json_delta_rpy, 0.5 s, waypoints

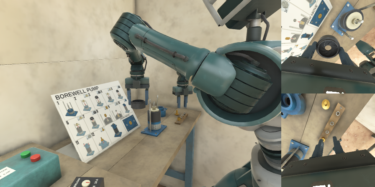R 355 -347 100, 1 -2 -100, -71 -71 1, 31. L 472 -35 186, 1 -1 -100, -91 -42 0, 71. Base. Camera 37 639 410, 52 -83 -22, -85 -52 -3

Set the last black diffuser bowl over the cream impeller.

{"right": {"position": {"x": 0.1, "y": -0.1, "z": 0.1}, "rotation": {"roll": 0.6, "pitch": 0.1, "yaw": 0.2}}, "left": {"position": {"x": -18.5, "y": -78.2, "z": 72.0}, "rotation": {"roll": 0.2, "pitch": -0.3, "yaw": 1.4}, "grip": 0.55}, "base": {"forward": -0.7, "left": 0.0, "turn_left": 0.0}}
